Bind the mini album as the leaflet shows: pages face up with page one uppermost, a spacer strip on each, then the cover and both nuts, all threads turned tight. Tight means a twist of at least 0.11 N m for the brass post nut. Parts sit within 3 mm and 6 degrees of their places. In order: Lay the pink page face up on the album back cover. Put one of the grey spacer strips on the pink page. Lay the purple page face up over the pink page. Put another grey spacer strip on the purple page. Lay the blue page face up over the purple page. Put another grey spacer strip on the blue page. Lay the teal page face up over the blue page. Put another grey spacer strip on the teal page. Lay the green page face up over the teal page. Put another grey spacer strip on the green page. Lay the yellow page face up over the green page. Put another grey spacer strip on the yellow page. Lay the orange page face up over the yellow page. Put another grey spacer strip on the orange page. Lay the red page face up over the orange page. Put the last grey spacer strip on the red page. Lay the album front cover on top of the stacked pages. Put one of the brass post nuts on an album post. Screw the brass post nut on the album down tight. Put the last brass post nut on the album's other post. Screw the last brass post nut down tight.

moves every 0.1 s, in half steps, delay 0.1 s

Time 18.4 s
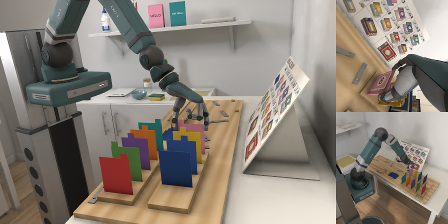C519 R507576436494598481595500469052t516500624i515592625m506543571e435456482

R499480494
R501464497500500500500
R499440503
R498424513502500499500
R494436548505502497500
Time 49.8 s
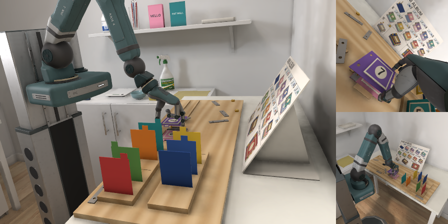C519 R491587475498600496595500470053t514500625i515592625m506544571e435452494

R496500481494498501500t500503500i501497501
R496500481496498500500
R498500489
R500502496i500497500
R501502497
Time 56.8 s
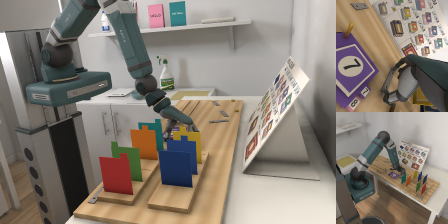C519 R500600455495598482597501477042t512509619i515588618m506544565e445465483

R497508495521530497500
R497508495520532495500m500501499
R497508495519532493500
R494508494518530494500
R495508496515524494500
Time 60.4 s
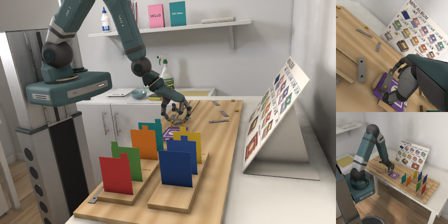C519 R497589493500600508595502468043t514508619i515587618m506545563e439453501

R500512500
R500512500
R500512500
R500512500
R498512501
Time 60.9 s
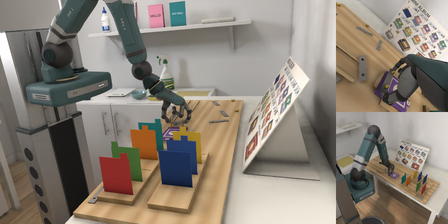C519 R497592493500600508595502468043t514508619i515587618m506545563e441455500

R498512501
R500510500
R502510499
R499512498
R499512498
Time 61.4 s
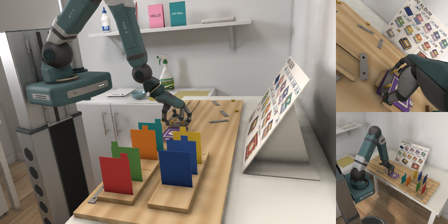C519 R497595493500600508595502468043t514508619i515587618m506545563e444457500

R500512500
R500510500
R500506500
hold
hold
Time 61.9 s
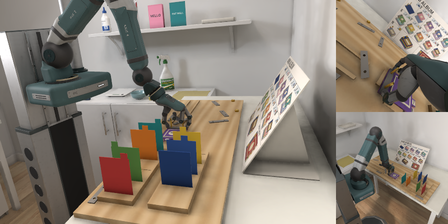C519 R497597493500600508595502468043t514508619i515587618m506545563e446459499

hold
Rt500504500i500495500
R500498500t501500500i500501500
R500494500t500498503i500502503
R500490500t500499502i500501502
R500486500t500497504i500502506m500499503
R500480500t499496503i500504504m500499506
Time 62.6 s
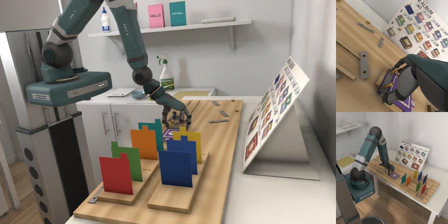C519 R497596493500600508595502468045t514507621i515589621m506545563e445459499

R500466500t499490503i500507504m500500506
R499450498t501491501i500507501m500500506
R499426494t503493500m500500506
R499412482497500499500t502497500
R499422452493502500500
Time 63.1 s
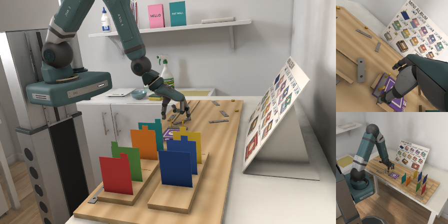C519 R497583492501600507595502468061t515495624i515599625m506544573e432448502

R501446423489504502500m500500501
R503466403487504501500
R503476396485502502500
R501480392483502503500
R500480391483502503500
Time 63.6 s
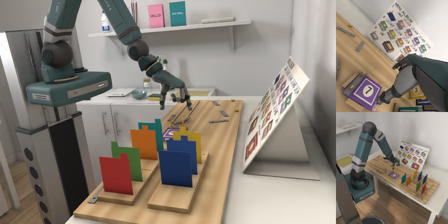C519 R497572473500600498594499466061t515495624i515599625m506544574e425445498

R500480391483502503500
R500480391484500505500
R500480391484500505500
R498480392484500505500
R498482392484498505500
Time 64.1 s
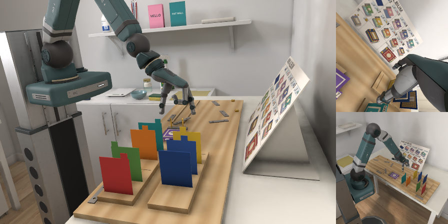C519 R498566445497599484594498465061t515495624i515599625m506544574e424446490

R498480392482498506500
R499480393484496507500
R500484398485496506500
R500506414487496505500
R499528436490498503500
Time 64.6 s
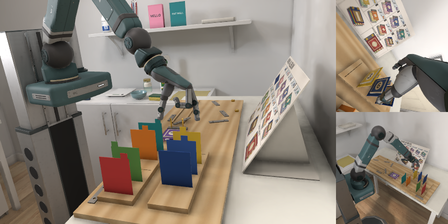C519 R498562418491595471595499468061t515495624i515599625m506544574e425450481

R497546464494498501500
R497554488
R499554498
R498546501500500500500
R500528500
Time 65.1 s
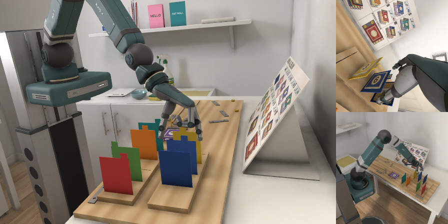C519 R498572409490594466595499469061t515495624i515599625m506544574e430458473

hold
hold
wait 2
Rt500505500i500495500
hold
Ri500496500
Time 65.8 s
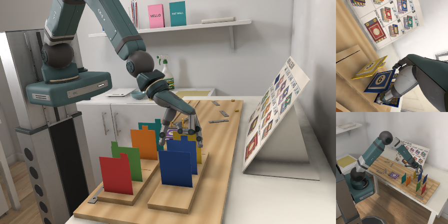C519 R498576409490594466595499469057t515498625i515595626m506544574e432460472

Rt500504500i500495500
Rt500504500i500495499
Rt500501500i500499500
Rt500502500m500500499
Ri500499501m500500498
Rt499504500i500495500m500500497
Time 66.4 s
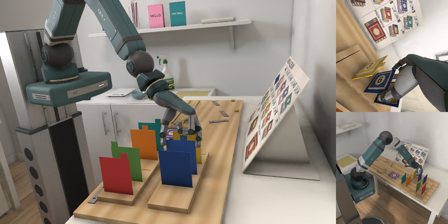C519 R498576409490594466595499469053t515500624i515593625m506544574e432460472

hold
Rt500503500
R499500498i500497501
R498498497
R498496492501500502500
R499482494
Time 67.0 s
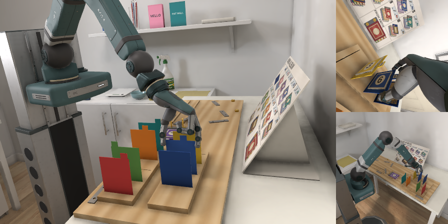C519 R498576409490594466595499469052t515500624i515592625m506544571e432460472

R499466498
R500442500
R500424500
R500406500
R499398503
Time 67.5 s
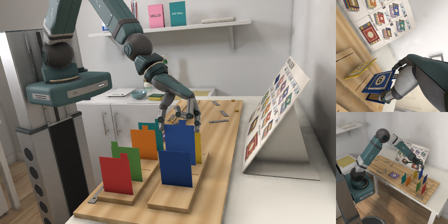C519 R498563408489594467595500469052t515500624i515592626m506544571e427455475

R495400519503502501500
R489414539506502499500
R478448569508502498500
R474478593510502497500
R471496603510500497500
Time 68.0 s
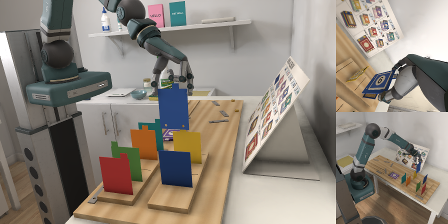C519 R494542422491595471595499468052t515500624i515592626m506544571e414442490

R472500605511500496500
R472502605512500497500
R475502606512498497500
R483506608512498497500
R492512607514498496500
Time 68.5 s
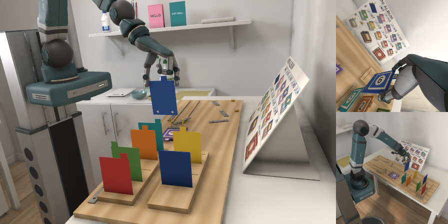C519 R487542446494598479595499469052t515500624i515592626m506544571e405437500

R505522606516498495500
R517530606518500494500
R527536605519500493500
R533538602519500493500
R534538603520500495500
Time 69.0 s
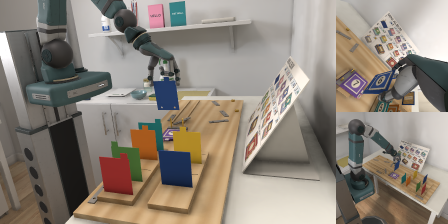C519 R490549472499600493595498469052t515500624i515592626m506544571e402436506

R534538603519498496500
R534540603519498496500
R531544595519500496500
R521556567
R508566530506500499500
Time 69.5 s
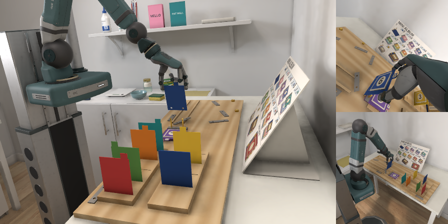C519 R498559496503600508595500470052t515500624i515592626m506544571e412438507

R498560492498500501500
R489546462494500501500
R482532446489500502500
R479524438488500503500
R481528437489500504500
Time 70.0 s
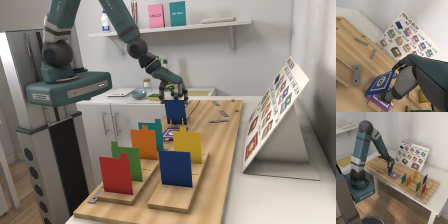C519 R496572490501600504595500470052t515500624i515592626m506544571e423443504

R481536441490500503500
R485544451492500502500
R487548459492500502500
R491548468494500501500
R492542479
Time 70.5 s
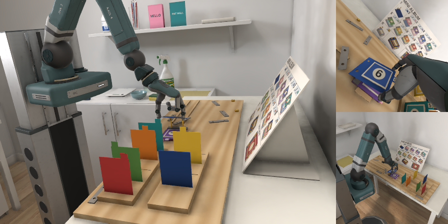C519 R492582477498600497595500470052t515501624i515592626m506544571e430448497

R494524490
hold
R499500498
hold
hold
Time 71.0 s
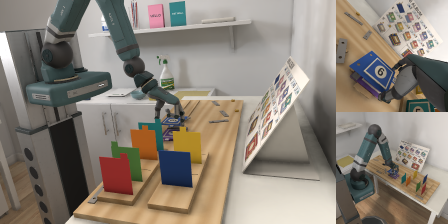C519 R491587475498600495595500470052t515501624i515592626m506544571e435451494

hold
hold
R498500489496498500500
R498500480494496501500
R496500481
R498500489497500499500
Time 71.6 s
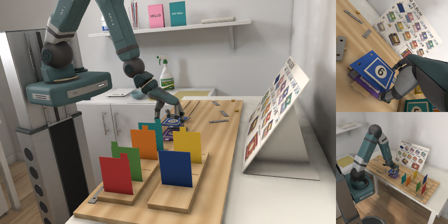C519 R491587473498600493596500471051t515501624i515591626m506544571e434452493

hold
R501502497i501499500
R499504498m500500501
R497504499i500499500
R498506501
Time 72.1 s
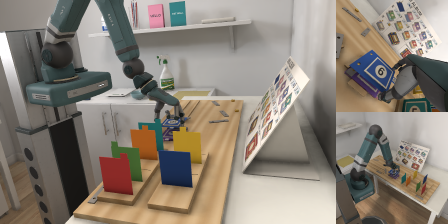C519 R491587472499600492596499471051t515502624i516591626m506544571e435452493

R498510501
R500518500
R500524500
R502528499
R500530500
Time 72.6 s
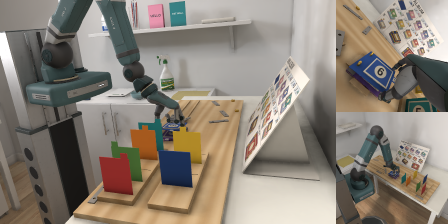C519 R490591472498600492596499471051t515502624i515591626m506544572e438454491

R500528500
R500524500
R500516500
hold
hold
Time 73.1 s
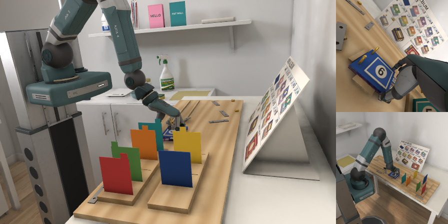C519 R491597472498600492596499471052t515501624i515592625m506544572e443459489

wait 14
Rt500502500i500498500
Rt500501500i500499500
Rt500499500i500501500
Rt500497500i500503500
Rt500495500i500505500
Rt500495500i500503500
Rt500498500m500500501
Rm500500502
R500498500
R500488500t500501500
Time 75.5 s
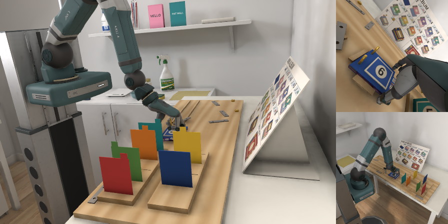C519 R491597472499600492596499471060t515495624i515598625m506544573e443459489

R500476500t500508500i500493500m500500501
R498458501t501511497i500487492
R504444502500498500500t500511493i500490493
R525440518500492500500t500507499i500497502m500500499
R552446537501486502500t500500499i500501500m501500500
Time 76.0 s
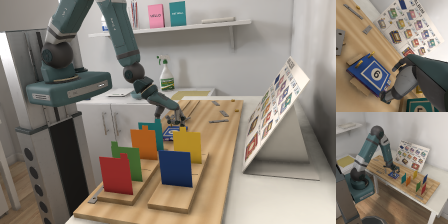C519 R491589472499600492596499471042t516507621i515585619m506544574e437453492

R577470554501482502500t500501496i500499497m501500500
R588492566501480502500t500502498i501497498m500500499
R593502570501480502500t500500497i500500496m499500500
R597502573501480502500t500501500i500499500
R595504574501482502500t500504499i500496499m500500499
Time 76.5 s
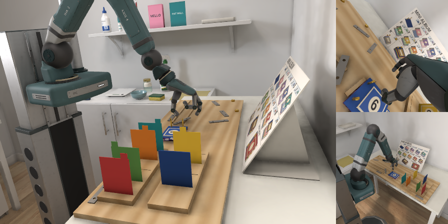C519 R512583487498600492599501488039t516510618i515584618m506544574e441455501

R594504572500482500500t499500500i500500499m500500501
R594504572502484499500t500502500i500498499m500500499
R590508570502486499500t500505499i500496499m500500497
R573528557500490500500t501507499i501494499
R551550542500492500500t500496498i500504499m500500502
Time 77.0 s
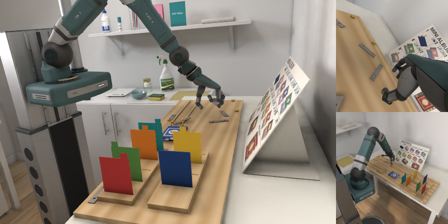C519 R534584503498600492600502502034t515513617i515581617m506544572e450462507

R525560522
R508556509t499493502i499509505
R501534502t500494505
R498514501
hold
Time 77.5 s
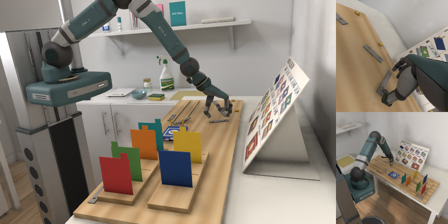C519 R541596508498600492600503506043t515507618i515588621m506544574e459473509

Rt500500501
hold
hold
hold
R500508500
R500514500
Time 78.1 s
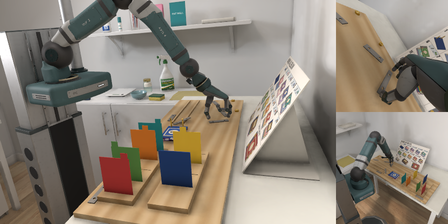C519 R541596508498600493600502506045t515506621i515588622m506544574e459474509

R500518500
R502514499
R502510499
R499508498t500502498i500496495
R499510498t500505491i500495492
